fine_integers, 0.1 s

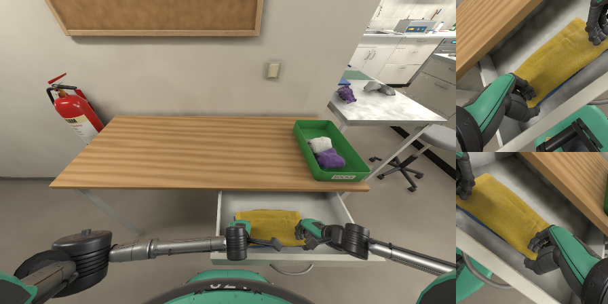R 259 -276 744, -25 7 -96, 96 14 -24, 21, tips 15 29 124, 21 65 125, 4 65 125, -13 65 122, -27 67 109. L 254 -64 744, -26 -7 -96, -96 14 25, 21, tips 15 -28 125, 21 -65 126, 4 -65 125, -12 -65 122, -28 -67 109. Base. Head 0 43. Camera 105 0 1383, 70 0 -72, 0 -100 0
25857,-27632,74438,-19118,-21719,1655,2088,1481,2872,12429,2090,6469,12538,391,6451,12533,-1279,6493,12178,-2716,6719,10922,25444,-6387,74416,19060,-21731,-1725,2117,1469,-2849,12469,2075,-6463,12556,395,-6467,12529,-1223,-6484,12169,-2793,-6706,10938,0,0,0,-14,7509

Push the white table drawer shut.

25884,-27650,74414,-19086,-21684,1737,2140,1492,2819,12443,2088,6475,12537,401,6478,12536,-1276,6499,12175,-2731,6706,10921,25387,-6436,74355,19045,-21701,-1734,2161,1488,-2813,12462,2073,-6475,12559,398,-6485,12577,-1220,-6491,12166,-2785,-6713,10936,-2,4,2,-9,7507
